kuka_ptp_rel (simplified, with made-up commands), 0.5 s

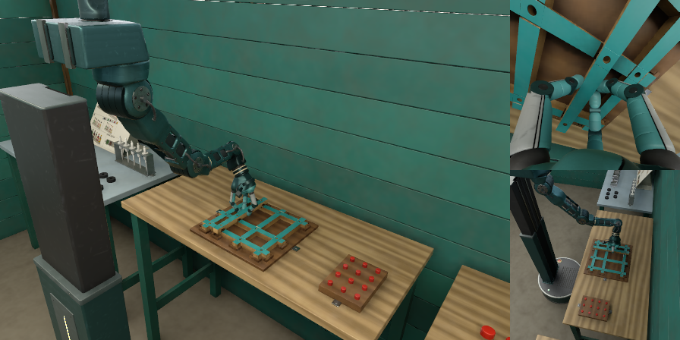R joints -10 34 52 -39 -94 -79, 552 12 48, 1 0 -100, 2 100 0, 16, tips 0 -27 152, 9 5 149, -10 6 148. Torso joints 822. Base. Camera -446 -819 836, 71 56 -43, 62 -78 2

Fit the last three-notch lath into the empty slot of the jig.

PTP_REL {A1 -0.01, A2 0.57, A3 -3.83, A4 0.07, A5 2.52, A6 2.06}
GRIP(0.7)
